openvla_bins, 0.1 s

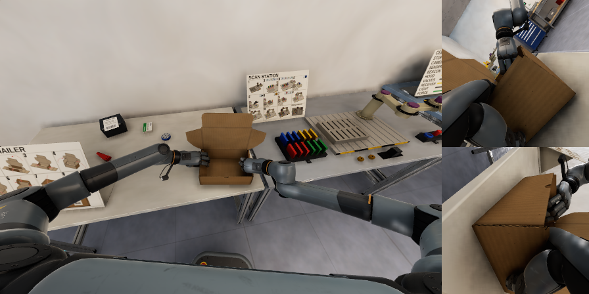R 142 90 749, 4 -7 100, -100 -4 4, 4, tips 18 41 122, 25 60 122, 6 61 123, -14 62 120. L -98 92 749, 33 34 88, -93 25 26, 22, tips 16 -36 123, 26 -74 124, 6 -75 124, -15 -76 121. Base. Head 4 50. Camera 666, 0 -65 -76

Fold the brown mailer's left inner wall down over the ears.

128 128 128 128 128 128 0 127 118 134 129 131 129 128 129 128 128 129 128 128 128 128 132 123 131 18 128 128 128 128 128 128 128 128 128 128 128 128 128 128 128 128 128
